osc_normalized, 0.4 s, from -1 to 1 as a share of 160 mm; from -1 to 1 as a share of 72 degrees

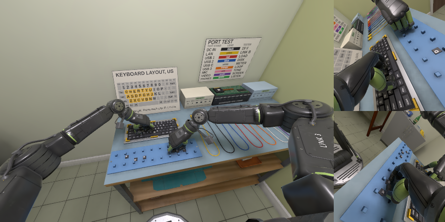R 394 -129 -3, 1 0 -100, -13 99 0, 3, tips 18 33 106, 19 59 108, 6 43 72, -10 40 63, -21 40 57. L 532 23 11, -1 0 -100, -2 100 0, 15, tips 18 -26 107, 17 -69 108, 7 -44 72, -10 -41 63, -22 -39 57. Base. Camera 107 -18 516, 75 -16 -64, -20 -98 0

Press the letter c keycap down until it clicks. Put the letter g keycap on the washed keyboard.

[-0.001, -0.004, 0.012, 0.000, 0.000, 0.000, 0.99, -0.002, 0.020, -0.007, 0.004, -0.012, -0.007, 0.001, 0.001, -0.027, 0.001, 0.000, -0.023, -0.002, -0.002, -0.017, 0.018, 0.108, 0.009, 0.050, -0.047, 0.000, 0.70, -0.006, 0.000, 0.000, 0.000, 0.000, 0.000, 0.000, 0.001, 0.007, 0.000, -0.002, 0.009, -0.001, -0.002, 0.007, 0.000, 0.000, 0.000]
